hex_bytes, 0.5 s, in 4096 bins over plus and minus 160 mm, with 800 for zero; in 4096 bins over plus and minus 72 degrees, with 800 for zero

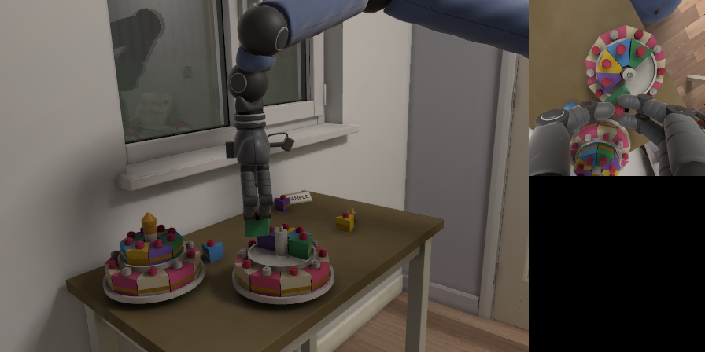R -32 293 819, 0 100 -2, 15 -2 -99, 4, tips 0 -15 158, 15 11 160, -15 12 160. Base. Camera 441, -1 25 97, 100 4 0

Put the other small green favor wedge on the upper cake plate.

8587F49808158317EBFFF800800800800800800800800800800800800
